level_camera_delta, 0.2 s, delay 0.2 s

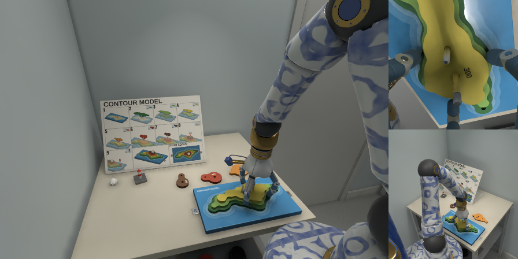R 198 478 479, 0 100 0, 60 0 80, 88, tips 0 -51 146, 45 26 146, -45 26 147. Base. Camera 529, 0 46 89, 100 -1 0

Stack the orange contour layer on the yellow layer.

R500448507503506501483t500509500i489494499m511494499 B500500500
